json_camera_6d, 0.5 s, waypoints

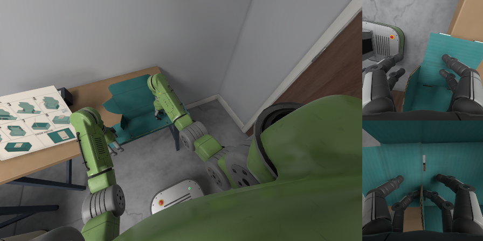R -107 -37 818, 2 56 82, -90 36 -23, 66, tips 17 -47 147, 18 35 146, -18 5 143, -18 -8 144. L -356 130 695, 1 54 84, -57 -69 44, 79, tips 19 47 147, 18 -48 147, -18 -48 146, -18 47 146. Base. Camera 690, 0 -53 -85
{"right": {"position": [-0.107, -0.037, 0.818], "rotation": [0.427, 0.741, -0.517, -0.904, 0.363, -0.227], "gripper": 0.066, "thumb": [0.017, -0.047, 0.147], "index": [0.018, 0.035, 0.146], "middle": [-0.018, 0.005, 0.143], "ring": [-0.018, -0.008, 0.144]}, "left": {"position": [-0.356, 0.130, 0.695], "rotation": [-0.819, 0.487, -0.303, -0.574, -0.689, 0.444], "gripper": 0.079, "thumb": [0.019, 0.047, 0.147], "index": [0.018, -0.048, 0.147], "middle": [-0.018, -0.048, 0.146], "ring": [-0.018, 0.047, 0.146]}, "base": [0.000, 0.000, 0.000]}

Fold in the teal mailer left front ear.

{"right": {"position": [-0.104, -0.029, 0.828], "rotation": [0.427, 0.736, -0.526, -0.904, 0.362, -0.228], "gripper": 0.073, "thumb": [0.017, -0.050, 0.147], "index": [0.018, 0.039, 0.147], "middle": [-0.018, -0.005, 0.138], "ring": [-0.018, 0.005, 0.139]}, "left": {"position": [-0.375, 0.078, 0.721], "rotation": [-0.827, 0.514, -0.230, -0.558, -0.694, 0.455], "gripper": 0.079, "thumb": [0.019, 0.047, 0.147], "index": [0.018, -0.048, 0.146], "middle": [-0.018, -0.048, 0.146], "ring": [-0.018, 0.048, 0.147]}, "base": [0.000, 0.000, 0.000]}
